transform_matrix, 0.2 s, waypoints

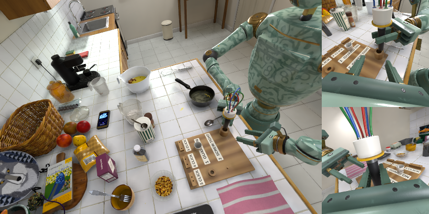R 503 190 124, 63 78 -2, 78 -63 0, 23. L 470 270 108, 41 -75 -52, -91 -34 -23, 58. Base. Camera 827 502 736, -8 -66 -75, -94 29 -16
right matrix: 0.013 0.776 0.630 0.503 0.013 -0.630 0.776 0.190 1.000 -0.002 -0.018 0.124; gripper: 0.023
left matrix: 0.004 -0.913 0.407 0.470 -0.564 -0.338 -0.754 0.270 0.826 -0.226 -0.516 0.108; gripper: 0.058
base: 0.000 0.000 0.000

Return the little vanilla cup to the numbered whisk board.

right matrix: 0.013 0.776 0.631 0.503 0.013 -0.631 0.776 0.190 1.000 -0.002 -0.018 0.124; gripper: 0.000
left matrix: 0.200 -0.889 0.412 0.454 -0.448 -0.457 -0.768 0.269 0.871 -0.031 -0.490 0.107
